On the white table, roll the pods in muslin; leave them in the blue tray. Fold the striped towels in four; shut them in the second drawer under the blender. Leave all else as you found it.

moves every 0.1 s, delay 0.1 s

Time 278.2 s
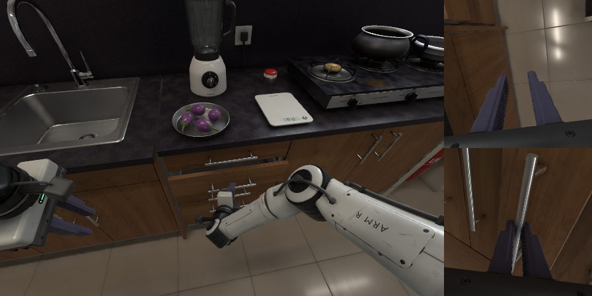C544 R512666361520544588492412546012e544577300 L424603297500598521517521404031e366539235 E490545

R505501477
R506501476
R506501476
R506501476
R506501477
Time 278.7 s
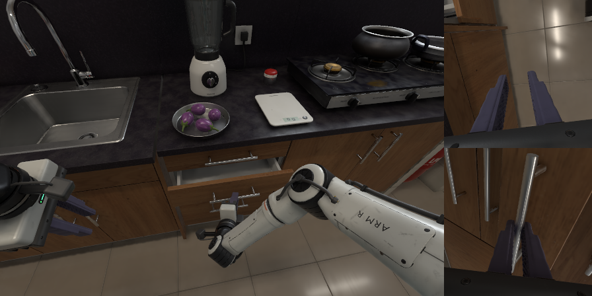C544 R514666349520544588492412546012e545577300 L425603297500598521517521404031e366539235 E490545

R506501478
R506501479
R506501480
R506501482
R505501484
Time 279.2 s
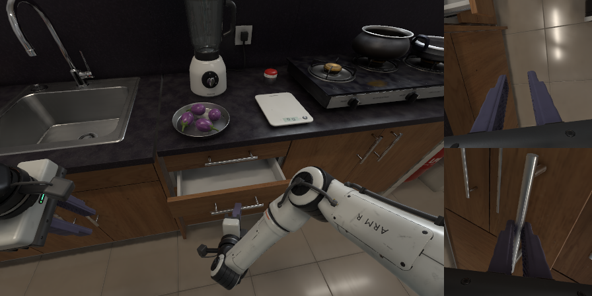C544 R516666338520544588492412546012e545578299 L425603297500598521517521404031e366539235 E490545

R505501486
R505501489
R504501493
hold
hold
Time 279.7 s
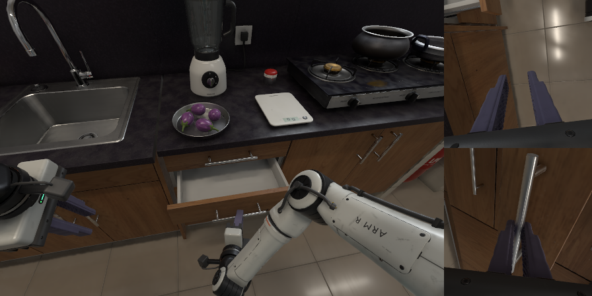C544 R517666332520544588492412546012e545579299 L425603297500598521517521404031e366539235 E490545

Re496499501
hold
B499500500
B497500500
B496500500
